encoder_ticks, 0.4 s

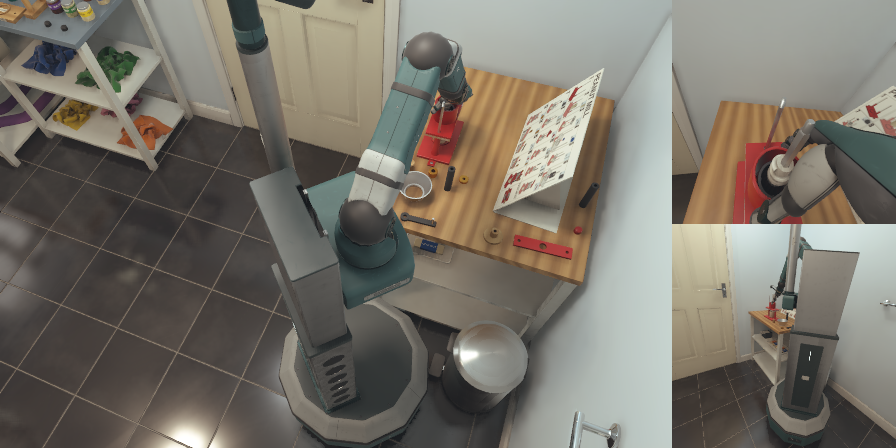R joints -39 47 99 -1 37, 526 412 929, -17 32 -93, 98 17 -12, 86, tips 16 -4 125, 23 97 126, 6 97 125. Torso joints 718. Base. Camera -174 -508 2125, 16 49 -86, 92 -40 -6
1610,2583,3177,2033,2464,86,16,-4,125,23,97,126,6,97,125,718,0,0,2048

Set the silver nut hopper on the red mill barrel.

1609,2524,3188,2082,2464,85,16,-4,125,23,97,125,6,97,125,718,0,0,2048
